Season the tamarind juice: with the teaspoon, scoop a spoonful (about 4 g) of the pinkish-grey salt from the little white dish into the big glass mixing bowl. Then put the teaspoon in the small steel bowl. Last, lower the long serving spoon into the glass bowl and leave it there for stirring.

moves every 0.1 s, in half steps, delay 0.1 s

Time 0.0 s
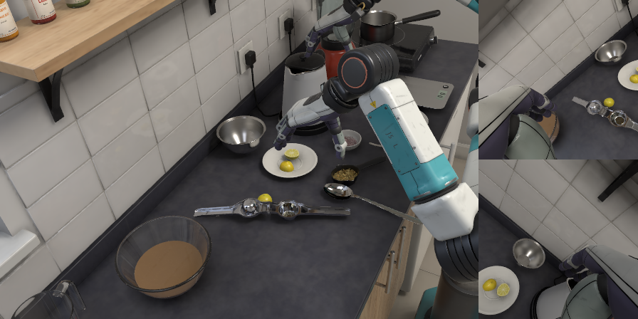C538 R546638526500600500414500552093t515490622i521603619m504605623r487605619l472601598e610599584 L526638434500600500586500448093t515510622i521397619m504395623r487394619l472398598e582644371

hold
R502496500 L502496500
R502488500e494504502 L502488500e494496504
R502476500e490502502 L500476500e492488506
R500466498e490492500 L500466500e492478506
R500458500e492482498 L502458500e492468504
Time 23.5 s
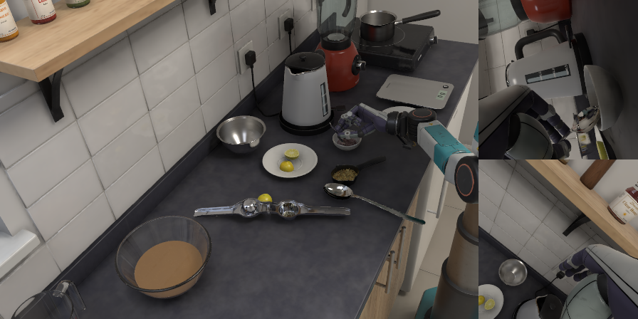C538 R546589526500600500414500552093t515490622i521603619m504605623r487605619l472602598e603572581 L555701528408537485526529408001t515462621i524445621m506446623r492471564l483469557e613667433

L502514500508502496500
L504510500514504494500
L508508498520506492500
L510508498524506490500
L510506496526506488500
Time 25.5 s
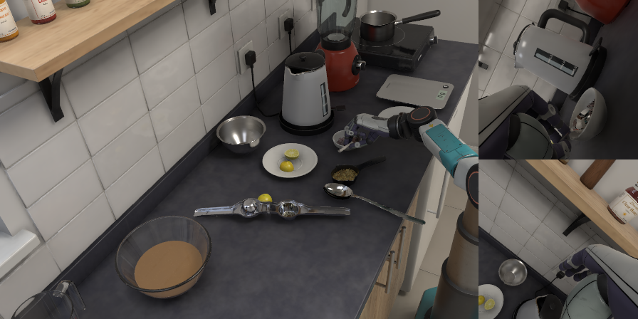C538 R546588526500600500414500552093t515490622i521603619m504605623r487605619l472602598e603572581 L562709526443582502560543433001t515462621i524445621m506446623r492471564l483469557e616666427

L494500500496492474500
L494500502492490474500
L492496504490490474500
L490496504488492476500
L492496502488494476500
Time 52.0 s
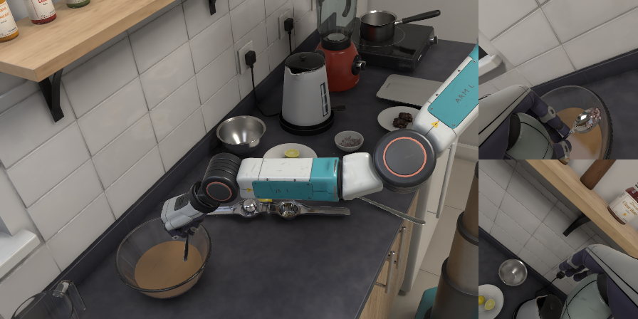C538 R546589526500600500414500552093t515490622i521603619m504605623r487605619l472602598e603572581 L453686427495599510599506491001t515462622i524446621m507447623r492471564l483469557e560629408

L480494486470500516500
L492494496468502518500
L496494502468504518500
L498496502468504516500
L496496502468504516500
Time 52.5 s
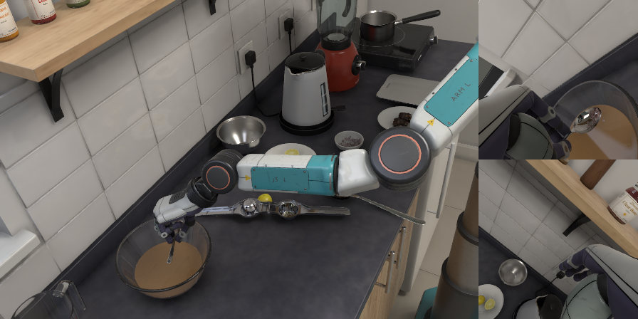C538 R546589526500600500414500552093t515490622i521603619m504605623r487605619l472602598e603572581 L449685424480596481597517485001t515462622i524446621m507447623r492471564l483469557e561630408

L496496502468504516500t502489496
L496496502468504516500
L496496502468504516500
L496498504468504516500
L498500504468506516500
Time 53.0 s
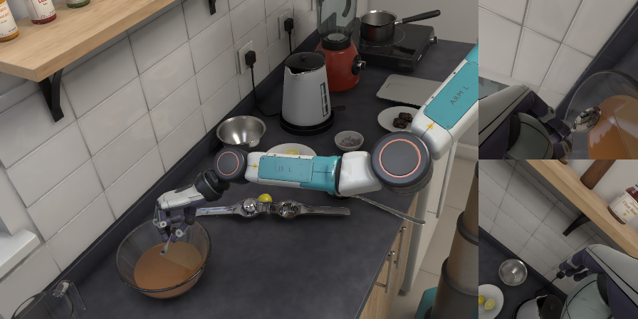C538 R546589526500600500414500552093t515490622i521603619m504605623r487605619l472602598e603572581 L447683424465582455593526475001t516463622i524446621m507447623r492471564l483469557e563635411

L500502506466508512500e502508508
L500502508466510510500
L498504510468512510500
L500506510468512510500
L500506510466512510500
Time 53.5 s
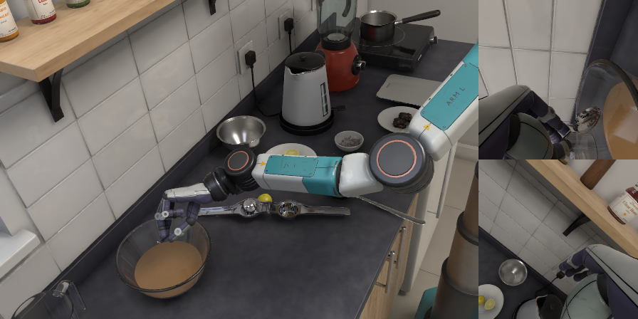C538 R546589526500600500414500552093t515490622i521603619m504605623r487605619l472602598e603572581 L446684426452561437587525458001t516463622i524446621m507447623r492471564l483469557e563637414

L500506508466510508500
L500506508468510508500
L500504506468512508500
L500504508470512508500t500488496
L500504506474508508500
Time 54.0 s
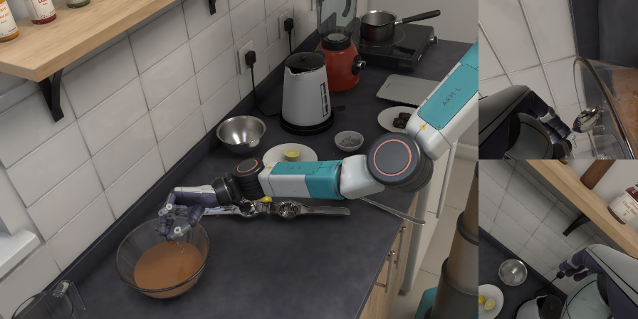C538 R546589526500600500414500552093t515490622i521603619m504605623r487605619l472602598e603572581 L446684428441535427580516442001t516463622i524446621m507447623r492471564l483469557e564640418

L500504506482506506500
L500502502488504504500
L500500500494502502500
hold
hold
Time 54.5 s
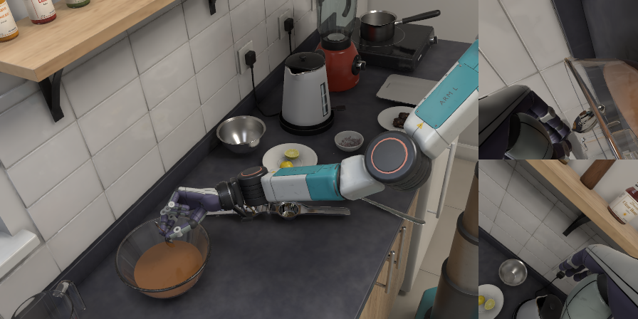C538 R546589526500600500414500552093t515490622i521603619m504605623r487605619l472602598e603572581 L445685428437525426578513438001t515462622i524446621m507447623r492471564l483469557e563640420

hold
hold
L502498500
hold
L502498498
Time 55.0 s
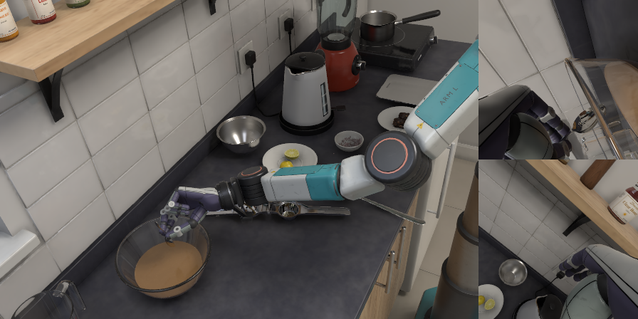C538 R546589526500600500414500552093t515490622i521603619m504605623r487605619l472602598e603572581 L446685428437525426578513438001t515462622i524446621m507447623r492471564l483469557e564640419

hold
hold
hold
L500486500
L502472502
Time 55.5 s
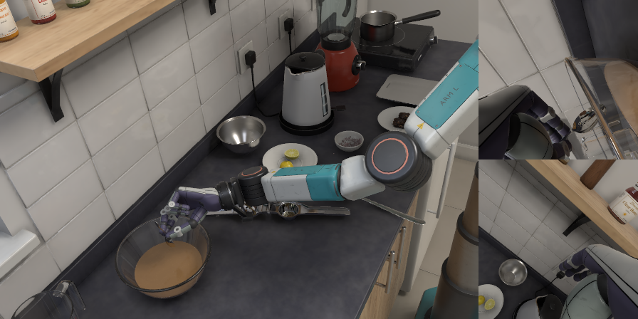C538 R546589526500600500414500552093t515490622i521603619m504605623r487605619l472602598e603572581 L446684428437525426578513438001t515462622i524446621m507447623r492471564l483469557e564640419

L504454508500502498500
L508446522502504496500
L516460554506508492500
L526482586508512488500
L531492602510514484500e496500506
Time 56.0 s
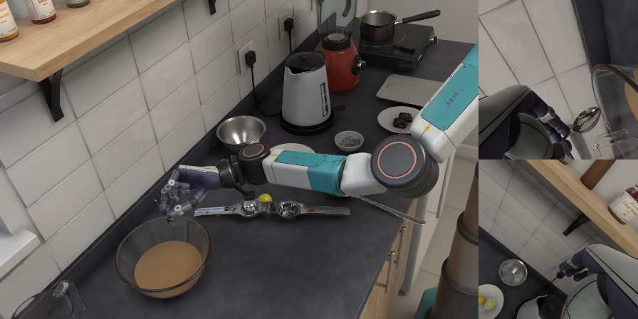C538 R546589526500600500414500552093t515490622i521603619m504605623r487605619l472602598e603572581 L449674440435532431575511434001t515462622i524446621m507447623r492471564l483469557e565638413

L531496604510514484500e492498512
L531496602510516484500
L531496602512516484500
L531496602512514484500
L531496604510516484500
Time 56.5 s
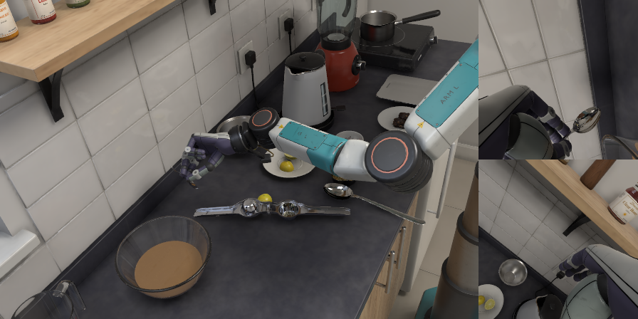C538 R546589526500600500414500552093t515490622i521603619m504605623r487605619l472602598e603572581 L457674469432549445566507425001t515462622i524446621m507447623r492471564l483469557e562639419

L531496602510516484500
L531496600510514484500
L531498602510516484500
L531500604512516484500
L529502602512514484500e486498550
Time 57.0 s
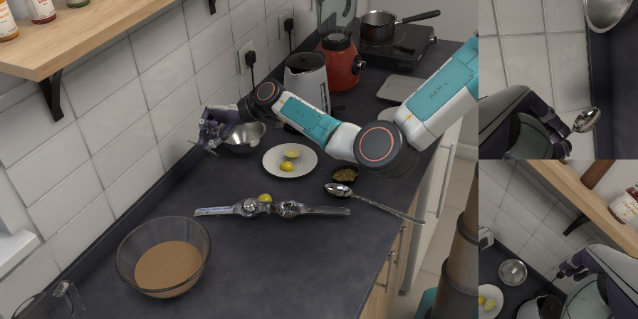C538 R546589526500600500414500552093t515490622i521603619m504605623r487605619l472602598e603572581 L465674497434563460555505417001t515462622i524446621m507447623r492471564l483469557e560640431

L531510600510514484500e488496552
L529516598510516484500
L529522598512516484500
L529524596510514486500
L528528594510514486500
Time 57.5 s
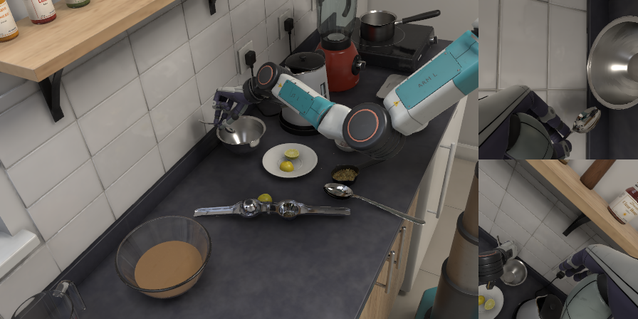C538 R546589526500600500414500552093t515490622i521603619m504605623r487605619l472602598e603572581 L473680525440576475544506410001t515462622i524446621m507447623r492471564l483469557e558640447

L522524582510512488500
L518520566508510490500
L514514546506508492500
L510508530504506496500
hold
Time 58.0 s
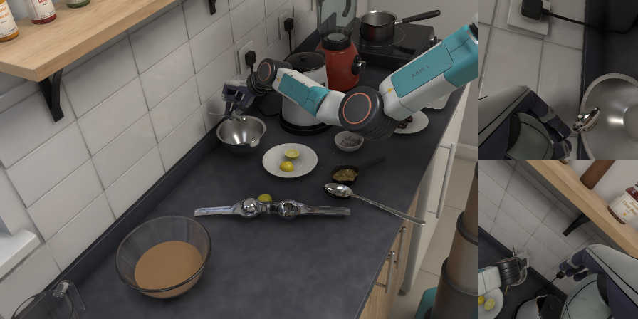C538 R546589526500600500414500552093t515490622i521603619m504605623r487605619l472602598e603572581 L478685542445582485537508407001t515462622i524446621m507447623r492471564l483469557e558639459

L504500504
hold
hold
L500508498500500498500
L502518498
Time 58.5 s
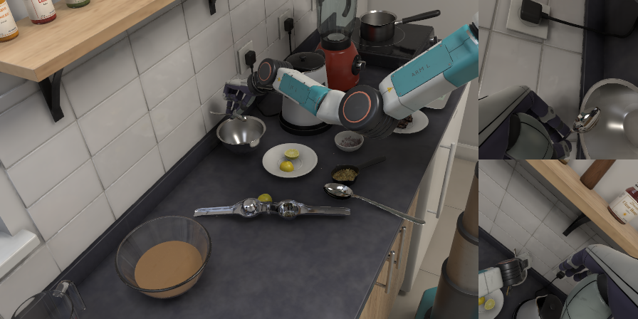C538 R546589526500600500414500552093t515490622i521603619m504605623r487605619l472602598e603572581 L478686542445582486536508407001t515462622i524446621m507447623r492471564l483469557e558639460

L506532498
L508544498
L508552498
L508552498
L508548498
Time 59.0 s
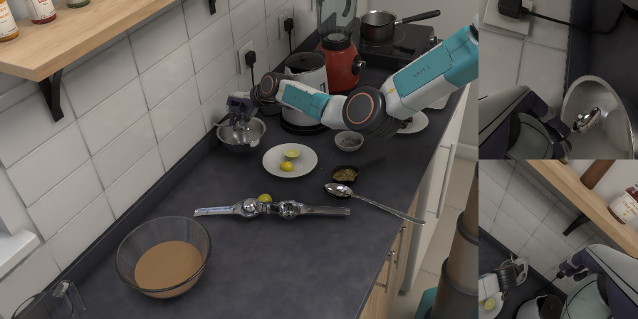C538 R546589526500600500414500552093t515490622i521603619m504605623r487605619l472602598e603572581 L480700542445582485536508407001t515462622i524446621m507447623r492471564l483469557e561642462

L506540498
L506528502
L504520502
L502514500
L502510500
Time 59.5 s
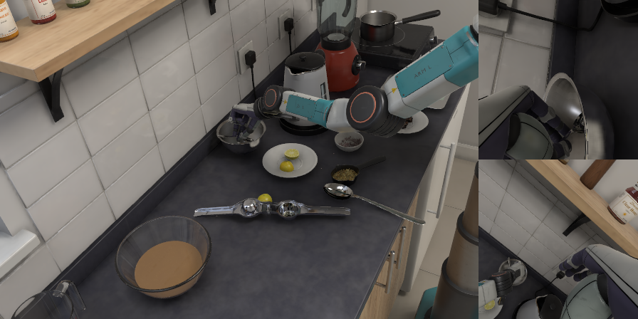C538 R546589526500600500414500552093t515490622i521603619m504605623r487605619l472602598e603572581 L481707542445582486536508407001t515462622i524446621m507447623r492471564l483469557e563643466

hold
L502502500
hold
hold
Lt501491496i499503499m499505498
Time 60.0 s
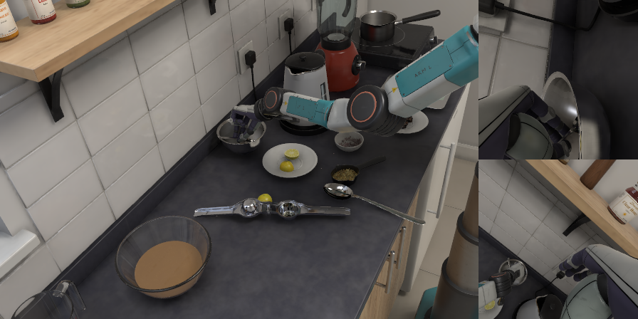C538 R546589526500600500414500552093t515490622i521603619m504605623r487605619l472602598e603572581 L481707542445582486536508407001t515462622i524446621m507447623r492471564l483469557e564643466

Lt500497499i500501500m500502499r500500499l501500500
Lt500501500i500499500m500499500r501500500l501500500
Lr499500500l500500501
Lt500501500i500499500m500499500r499500500l500500501
Li500499501m500499500r499500500l499500500
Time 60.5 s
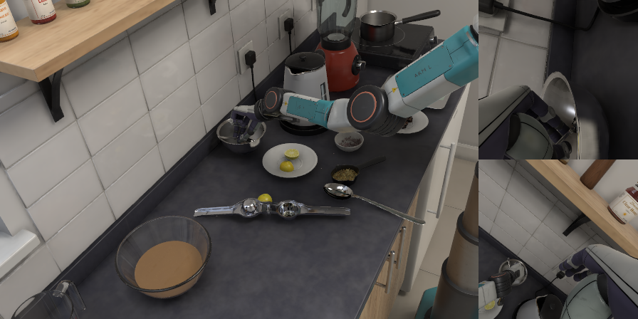C538 R546589526500600500414500552093t515490622i521603619m504605623r487605619l472602598e603572581 L481707542445582485536508407004t514464622i524444621m506445623r492471564l483469557e564643466

Lt500503500i500497501m500497500l501500500
Lt500506500i500493502m500492500r500500503l501500504
Lt501507500i500491502m500490500r500499506l500500504
Lt501505500i500493501l500499509
Lt501502500l500500505
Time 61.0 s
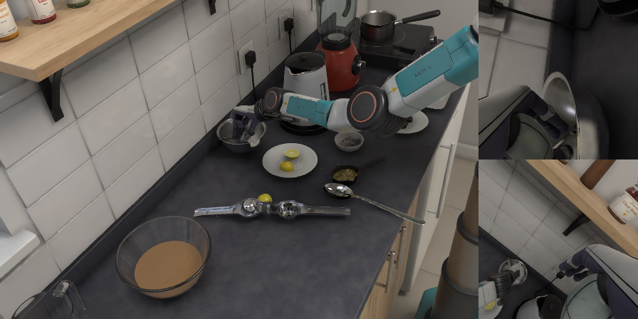C538 R546589526500600500414500552093t515490622i521603619m504605623r487605619l472602598e603572581 L481707542445582485536508407020t515471622i524436623m507436623r492470569l482469561e564643466

Lr499500503l500500506
L502496500r499499503l500500505
L506488502m500500499r499499503
L512480502r500499503l501499503
L520462504r500499503l501499502
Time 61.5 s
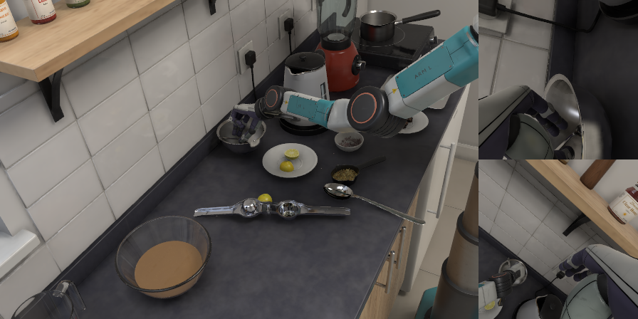C538 R546589526500600500414500552093t515490622i521603619m504605623r487605619l472602598e603572581 L482705543445582486536508407022t515471622i524435623m507434623r491469575l482469568e564644464

L526446506500498500500l501499502
L526430502500496500500r500500502l500499502
L524424496502492498500l500499502e494500468
L532448482506482498500
L540480470510472498500
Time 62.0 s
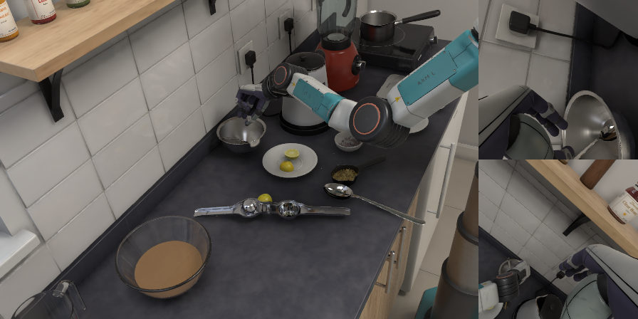C538 R546589526500600500414500552093t515490622i521603619m504605623r487605619l472602598e603572581 L490689542447583484543510410022t515471622i524435623m507434622r492469578l482468570e565646456

L542500464510466498500
L542506464510466498500
L542510462510466498500
L542510462512466498500
L542510464512466498500
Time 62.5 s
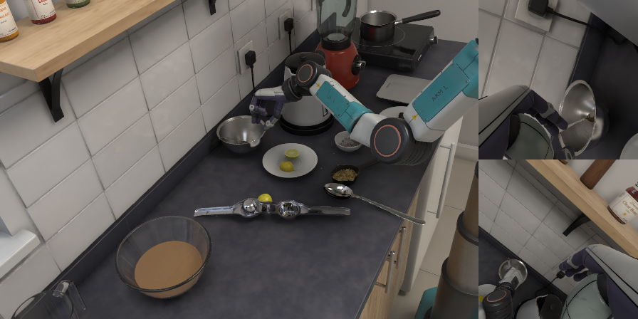C538 R546589526500600500414500552093t515490622i521603619m504605623r487605619l472602598e603572581 L501690531455587477569517430022t515471622i524435623m507434622r492469578l482468570e577656451

L542510464510466498500
L542510462510466498500
L542510462510466498500e540520494
L542510462510466498500e538518494
L542510464510466498500e530512490
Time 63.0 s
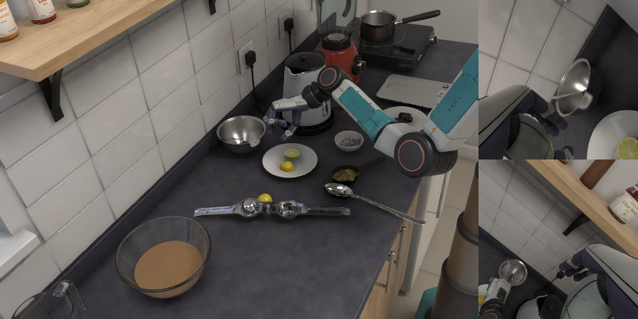C538 R546589526500600500414500552093t515490622i521603619m504605623r487605619l472602598e603572581 L513693521465590474588522458022t515471622i524435623m507434622r492469578l482468570e589662449

L542510462510466498500e520508486
L540510462510466498500e526510488
L540510462510466496500e528510492
L542510462510466496500e518506486
L542510462510466498500e520506486
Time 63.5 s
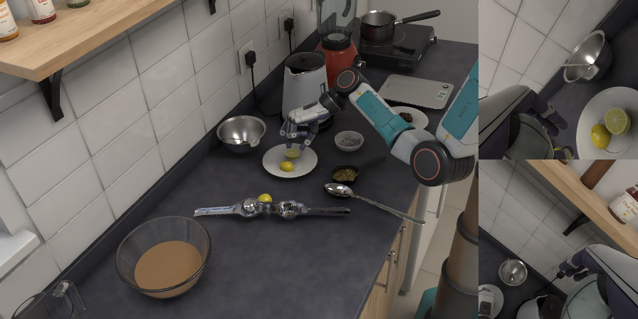C538 R546588526500600500414500552093t515490622i521603619m504605623r487605619l472602598e603572581 L525696510476594474597522491022t515471622i524435623m507434622r492469578l482468570e595664445

L542510462510466498500
L542510462510466498500
L542510462510466498500
L540510460512466498500
L540510460512466498500
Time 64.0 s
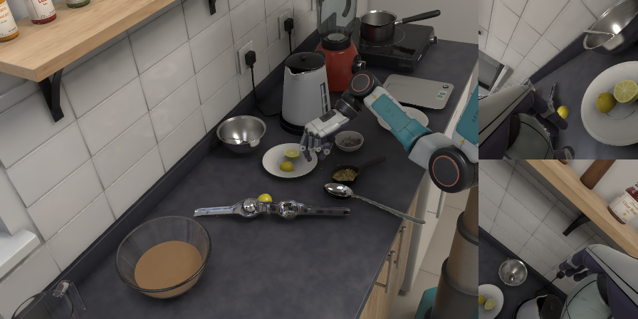C538 R546589526500600500414500552093t515490622i521603619m504605623r487605619l472602598e603572581 L536699500486597479595520524022t515471622i524435623m507434622r492469578l482468570e606667443

L542510460510466496500
L542510462510466496500e538504496
L542510462510466498500e538504492
L542510460510466498500
L542508460510466498500
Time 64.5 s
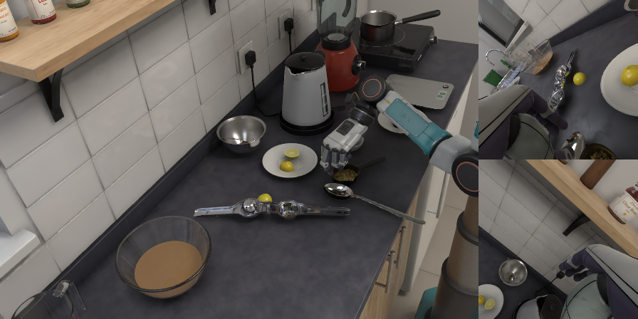C538 R546589526500600500414500552093t515490622i521603619m504605623r487605619l472602598e603572581 L548702489494599486582513555022t515471622i524435623m507434622r492469578l482468570e618668441

L542510460510466498500
L542510462512466498500
L542510460510466498500
L540510462510468496500
L538510464510470498500e538494492
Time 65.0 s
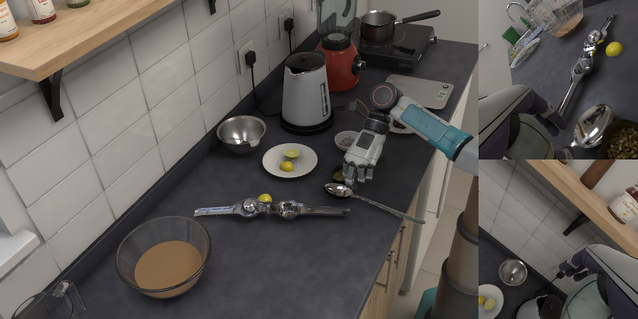C538 R546588526500600500414500552093t515490622i521603619m504605623r487605619l472602598e603572581 L559705478499600496561504579022t515471622i524435623m507434622r492469578l482468570e632668441

L530506472506478498500
L518504482504486498500
L508502492502492500500
hold
hold
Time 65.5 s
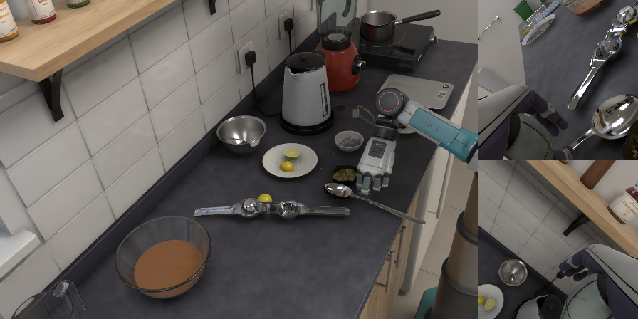C538 R546589526500600500414500552093t515490622i521603619m504605623r487605619l472602598e603572581 L564706474500600500550500587022t515471622i524435623m507434622r492469578l482468570e636667439

L502500500
hold
hold
hold
L500508500
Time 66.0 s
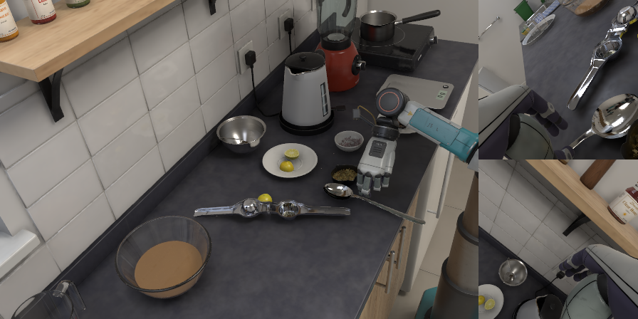C538 R546589526500600500414500552093t515490622i521603619m504605623r487605619l472602598e603572581 L564706474500600500550500587022t515471622i524435623m507434622r492469578l482468570e636667439

L500518500
L500526500502502500500
L500528500
L500526498
L502524500
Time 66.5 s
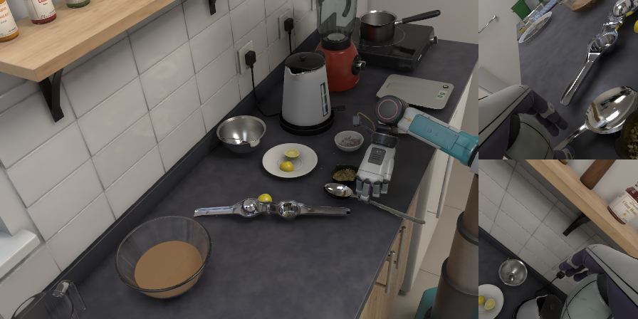C538 R546589526500600500414500552093t515490622i521603619m504605623r487605619l472602598e603572581 L564713474500600500551500586022t515471622i524435623m507434622r492469578l482468570e637667439

L502520500
L500516500
L500510500
hold
hold
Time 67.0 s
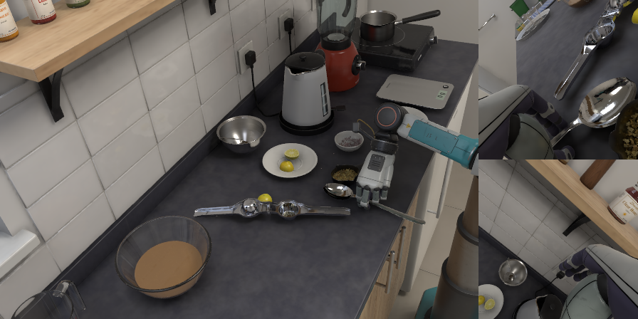C538 R546589526500600500414500552093t515490622i521603619m504605623r487605619l472602598e603572581 L564717474500600500551500586022t515471622i524435623m507434622r492469578l482468570e637667439

Lt500498500i500502500m500501500
Lt500495500i500505499m500504500
Lt500495500i500506499
Lt500495500i500505499m500504500
Lt500495500i500502500m500504500
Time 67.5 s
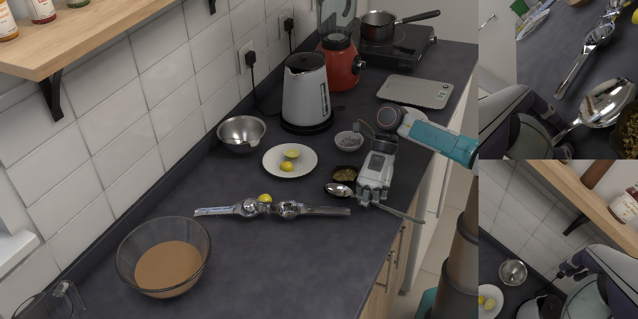C538 R546589526500600500414500552093t515490622i521603619m504605623r487605619l472602598e603572581 L564716474500600500551500586012t515466622i524440622m507438623r492469578l482468570e637667439

Lm500504500
Lt500496500m500504500
Lt500496500i500503499m500504500
Lt500495500i500504499m500504500
Lt500495500m500505500
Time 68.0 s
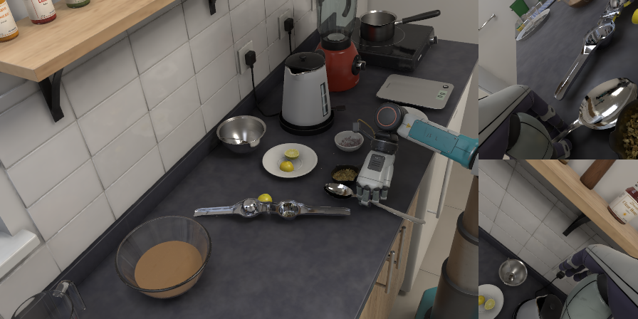C538 R546589526500600500414500552093t515490622i521603619m504605623r487605619l472602598e603572581 L564716474500600500551500586003t515461622i524443622m507443623r492469578l482468570e637667439

Lt499500500i500498501m500499500
Lt500495498i500495501m499502499
Lt501486494i499501500m499506497r500501497l501500498
Lt503478489i498507498m499512494r500501496l502501496
Lt503480489i498509497m499513493r500501496
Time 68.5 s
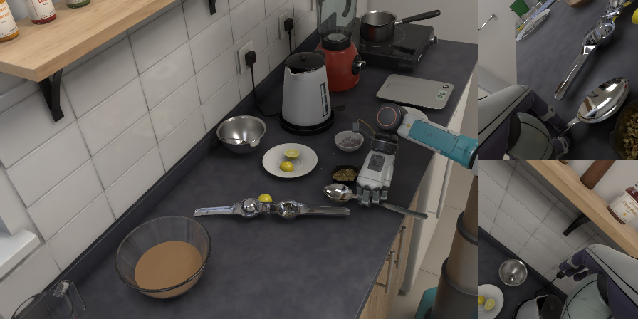C538 R546589526500600500414500552093t515490622i521603619m504605623r487605619l472602598e603572581 L564717474500600500551500586000t516453620i523442622m506447622r492469576l482468568e637667439

Lt502483492i498510497m499511495r500501496l502501496
Lt502483491i499508497r500501496l501501496
Li499508498r500501496l501501496
Lr500501496l501501496
L500498500r500501496l501500496
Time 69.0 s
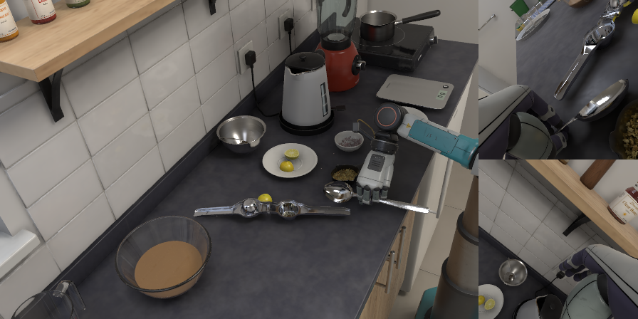C538 R546589526500600500414500552093t515490622i521603619m504605623r487605619l472602598e603572581 L564716474500600500551500586000t517450619i523442622m505451621r492471571l484470562e637667439

L498490498500498500500i499510497r500501496
L498480498500494500500m500507496r500501496
L496470498500492500500r500501496l500500498
L494464496500492500500t501484492m500508496r500500496l500499498e488502508
L490460498500492498500e484504506
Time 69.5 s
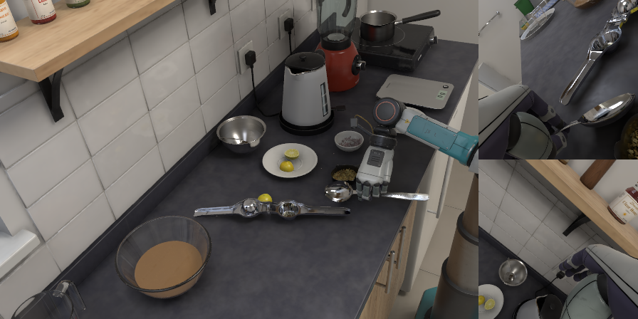C538 R546589526500600500414500552093t515490622i521603619m504605623r487605619l472602598e603572581 L563711474500600500546500589000t517450619i524443622m506452620r492472566l483470558e636667441

L488460498500494498500
L490458500t500483491i497510497r500499497
L492460500m498508496
L494466498
L494474498500502502500
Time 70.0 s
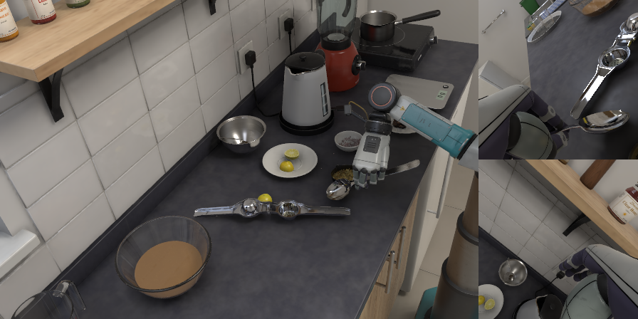C538 R546589526500600500414500552093t515490622i521603619m504605623r487605619l472602598e603572581 L560700474501600501544499590000t518450620i524442622m507452621r492471564l483469556e633668443

L498486498
hold
hold
hold
hold
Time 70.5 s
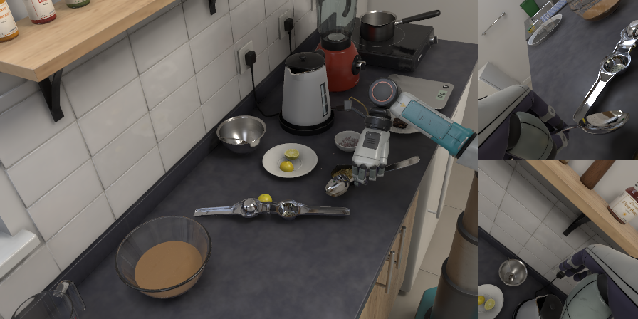C538 R546589526500600500414500552093t515490622i521603619m504605623r487605619l472602598e603572581 L560698473500600501545499589000t518450620i523442622m507452621r492471564l483469556e632668443

L500488500
L498476500
L492462496e500500524
L480452490498504502500e500500532
L454452476496508504500e474502512
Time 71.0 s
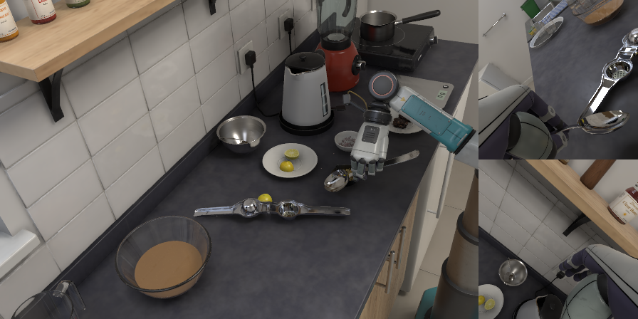C538 R546589526500600500414500552093t515490622i521603619m504605623r487605619l472602598e603572581 L558691472500600500546500589000t518450620i523442622m507452621r492471564l483469556e632668447

L430458464496512506500e446504486
L416462456496514506500
L414462454496516506500
L414462454496516506500
L412466454496516508500
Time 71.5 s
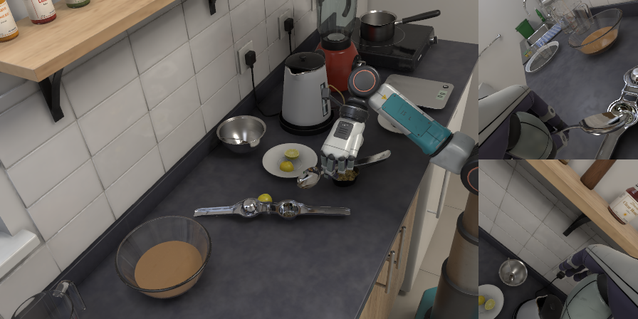C538 R546589526500600500414500552093t515490622i521603619m504605623r487605619l472602598e603572581 L536680461495600497557506582000t518450620i523442622m507452621r492471564l483469556e615668441

L410474454496516508500e438490462
L410482452496516508500e442486460
L410488450496516508500e448484462
L410492452496516508500e452482464
L408496452496516508500
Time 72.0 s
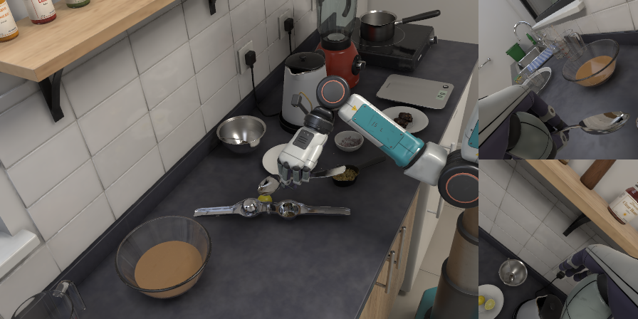C538 R546588526500600500414500552093t515490622i521603619m504605623r487605619l472602598e603572581 L510676448488599494568513572000t518450620i523442622m507453621r493471564l483469556e600664431

L408498452494516508500
L408500452494516508500
L408500452496516508500
L408500452496518508500e456472466
L410500450496518510500e454470466
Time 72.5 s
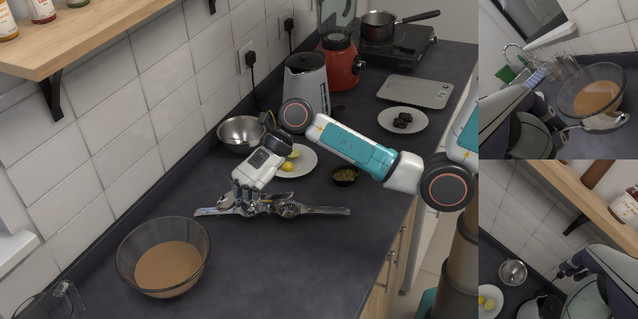C538 R546589526500600500414500552093t515490622i521603619m504605623r487605619l472602598e603572581 L484676435481598492578521560000t518450620i523442622m507453621r493471564l483469556e587658423

L410500450496516510500e454468472
L408500452496516508500
L410500454496516508500
L416500456496516508500
L430500462496514506500
